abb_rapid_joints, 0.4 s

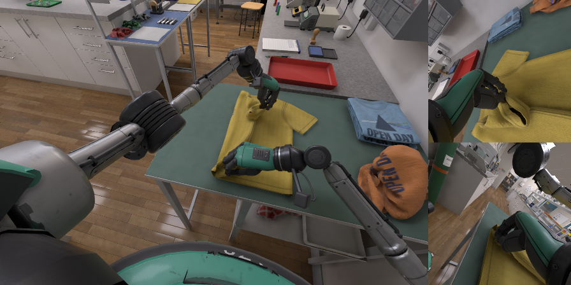R joints 16 32 -37 115 78 -61 -50, 333 35 931, 0 40 -92, 1 92 40, 0, tips 15 51 119, 21 56 125, 4 56 125, -12 52 121, -28 53 109. L joints 65 -1 -39 39 60 -64 -44, 637 -28 947, 2 -3 -100, -45 89 -4, 0, tips 18 -47 122, 27 -55 126, 4 -53 124, -12 -50 122, -28 -51 109. Torso joints 334. Base. Head 15 50. Camera 93 20 1383, 59 17 -79, 26 -97 -1
T_ROB_R: MoveAbsJ [16.4,31.5,-37.4,115.1,78.5,-60.7,-50.4], vmax, fine, tool0;
T_ROB_R: g_MoveTo 0.0;
T_ROB_R: Set_thumb [15.0,50.8,118.9];
T_ROB_R: Set_index [20.6,55.7,124.6];
T_ROB_R: Set_middle [4.4,55.7,124.7];
T_ROB_R: Set_ring [-12.4,52.1,121.3];
T_ROB_R: Set_little [-28.0,53.3,109.0];
T_ROB_L: MoveAbsJ [64.8,-0.9,-39.3,38.6,59.8,-63.6,-44.4], vmax, fine, tool0;
T_ROB_L: g_MoveTo 0.0;
T_ROB_L: Set_thumb [17.7,-46.7,121.8];
T_ROB_L: Set_index [27.0,-55.4,126.0];
T_ROB_L: Set_middle [4.0,-52.7,124.1];
T_ROB_L: Set_ring [-12.3,-50.0,121.9];
T_ROB_L: Set_little [-27.7,-51.2,109.0];
Set_torso [333.7];
Set_base [0.0,0.0,0.0];
Set_head [15.1,49.9];

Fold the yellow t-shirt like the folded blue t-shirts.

T_ROB_R: MoveAbsJ [15.5,31.7,-37.1,114.4,79.7,-60.1,-52.2], vmax, fine, tool0;
T_ROB_R: Set_thumb [18.8,65.4,111.0];
T_ROB_R: Set_index [20.1,41.7,118.5];
T_ROB_R: Set_middle [4.5,49.3,121.5];
T_ROB_R: Set_ring [-12.4,51.6,121.2];
T_ROB_R: Set_little [-27.9,53.3,109.0];
T_ROB_L: MoveAbsJ [64.1,-2.0,-39.4,37.0,59.0,-61.2,-43.6], vmax, fine, tool0;
T_ROB_L: Set_thumb [18.7,-68.6,110.2];
T_ROB_L: Set_index [19.5,-37.8,117.8];
T_ROB_L: Set_middle [4.7,-47.4,121.3];
T_ROB_L: Set_ring [-12.3,-49.0,121.8];
T_ROB_L: Set_little [-27.6,-51.2,109.0];
Set_base [0.1,-0.1,0.0];
